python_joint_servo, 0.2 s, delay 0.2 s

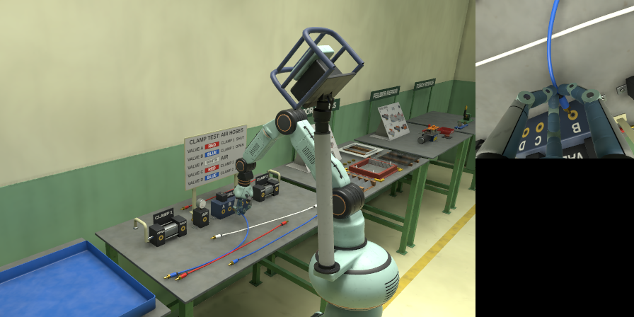R joints 0 32 102 0 34 -30, 498 2 54, 6 0 -100, 86 50 5, 1, tips 0 -4 147, 10 9 146, -7 2 144. Torso joints 254. Base. Camera -696 1291 932, 65 -68 -32, -72 -70 3
arm.servo_j([-0.003, 0.556, 1.777, -0.001, 0.591, -0.525])
arm.gripper.move(0.001)
arm.move_thumb(0.000, -0.004, 0.147)
arm.move_index(0.010, 0.009, 0.146)
arm.move_middle(-0.007, 0.002, 0.144)
torso.move(0.254)
base.move(0.000, 0.000, 0.000)

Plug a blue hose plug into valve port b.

arm.servo_j([0.006, 0.600, 1.710, 0.009, 0.615, -0.603])
arm.gripper.move(0.009)
arm.move_thumb(0.000, 0.014, 0.135)
arm.move_index(-0.010, -0.006, 0.132)
arm.move_middle(0.009, -0.005, 0.133)
